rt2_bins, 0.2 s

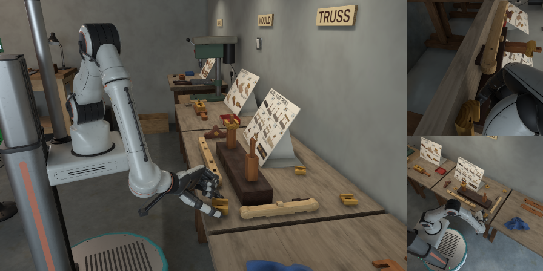R 409 -433 29, 71 -40 -58, 50 87 1, 47, tips 21 19 176, 21 113 178, 9 62 106, -14 57 94, -30 55 85. Base. Camera 42 -1164 592, 37 86 -36, 91 -41 -2

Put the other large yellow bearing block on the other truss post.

0 128 128 128 128 128 128 175 128 131 128 128 126 128 128 128 128 128 128 128 128 128 128 128 128 128
